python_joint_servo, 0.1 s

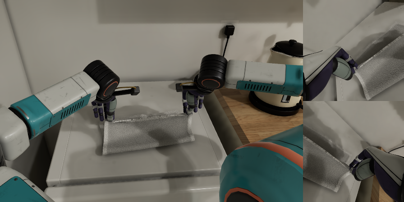R joints 114 20 -101 87 74 -71 68, 633 14 83, -8 0 -100, 99 7 -8, 0, tips 17 47 118, 22 58 122, 4 57 122, -12 54 120, -28 56 107. L joints 119 57 -107 100 76 -66 50, 616 272 83, -7 -1 -100, -100 -6 7, 0, tips 15 -46 118, 21 -54 121, 4 -57 122, -12 -51 120, -28 -53 107. Torso joints 274. Camera -15 226 603, 80 -11 -58, -11 -99 3
right.servo_j([1.982, 0.343, -1.757, 1.521, 1.299, -1.241, 1.189])
right.gripper.move(0.000)
right.move_thumb(0.017, 0.047, 0.118)
right.move_index(0.022, 0.058, 0.122)
right.move_middle(0.004, 0.057, 0.122)
right.move_ring(-0.012, 0.054, 0.120)
right.move_little(-0.028, 0.056, 0.107)
left.servo_j([2.070, 0.992, -1.860, 1.738, 1.332, -1.154, 0.877])
left.gripper.move(0.000)
left.move_thumb(0.015, -0.046, 0.118)
left.move_index(0.021, -0.054, 0.121)
left.move_middle(0.004, -0.057, 0.122)
left.move_ring(-0.012, -0.051, 0.120)
left.move_little(-0.028, -0.053, 0.107)
torso.move(0.274)

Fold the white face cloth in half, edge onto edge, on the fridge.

right.servo_j([1.945, 0.277, -1.765, 1.368, 1.326, -1.200, 1.083])
right.move_thumb(0.018, 0.060, 0.112)
right.move_index(0.021, 0.046, 0.118)
right.move_middle(0.004, 0.054, 0.120)
right.move_little(-0.028, 0.057, 0.108)
left.servo_j([2.032, 0.945, -1.866, 1.633, 1.344, -1.132, 0.847])
left.move_thumb(0.017, -0.060, 0.112)
left.move_index(0.020, -0.043, 0.117)
left.move_middle(0.005, -0.052, 0.120)
torso.move(0.275)
